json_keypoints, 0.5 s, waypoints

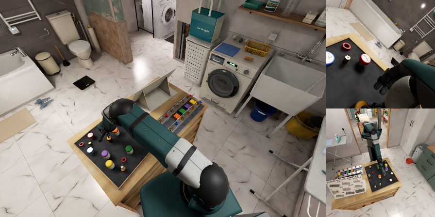R 601 372 95, 0 0 -100, 83 55 0, 27, tips 15 26 125, 24 68 125, 6 68 125. Base. Head -18 52. Camera 11 150 1001, 59 -19 -79, -31 -95 0
{"arm": {"points": [601.1, 372.1, 215.2, 581.6, 358.7, 95.2, 620.9, 384.7, 95.2], "thumb": [14.7, 25.7, 124.6], "index": [23.7, 67.7, 125.0], "middle": [5.8, 67.9, 125.0]}, "base": [0.0, 0.0, 0.000], "head": [-0.317, 0.904]}

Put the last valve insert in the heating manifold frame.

{"arm": {"points": [598.6, 498.6, 191.5, 580.6, 482.8, 71.5, 616.3, 514.6, 71.5], "thumb": [14.8, 25.8, 124.6], "middle": [5.9, 67.9, 125.0]}, "base": [0.2, 0.0, 0.001]}
